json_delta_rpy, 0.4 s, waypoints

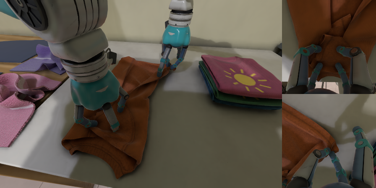R 518 -41 39, 0 0 -100, -49 -87 0, 0, tips 0 -4 124, 76 0 121, 0 9 125, -76 0 121. L 287 115 20, 0 1 -100, 70 -71 -1, 53, tips 0 33 123, 33 0 123, 0 -33 123, -33 0 123. Base. Head 9 46. Camera 157 12 243, 69 10 -72, 15 -99 0

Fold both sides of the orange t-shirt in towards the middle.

{"right": {"position": {"x": 8.8, "y": 5.3, "z": 11.3}, "rotation": {"roll": 0.6, "pitch": -1.4, "yaw": 3.8}, "thumb": {"thumb_x": 0.0, "thumb_y": 24.6, "thumb_z": -17.9}, "index": {"index_x": 0.8, "index_y": 0.0, "index_z": -0.3}, "middle": {"middle_x": 0.0, "middle_y": -35.1, "middle_z": -28.0}, "ring": {"ring_x": -0.9, "ring_y": 0.0, "ring_z": 0.3}}, "left": {"position": {"x": 0.0, "y": 0.1, "z": -0.3}, "thumb": {"thumb_x": 0.0, "thumb_y": 0.1, "thumb_z": 0.0}, "index": {"index_x": 0.5, "index_y": 0.0, "index_z": 0.2}, "middle": {"middle_x": 0.0, "middle_y": -0.4, "middle_z": 0.0}, "ring": {"ring_x": -0.5, "ring_y": 0.0, "ring_z": -0.4}}}
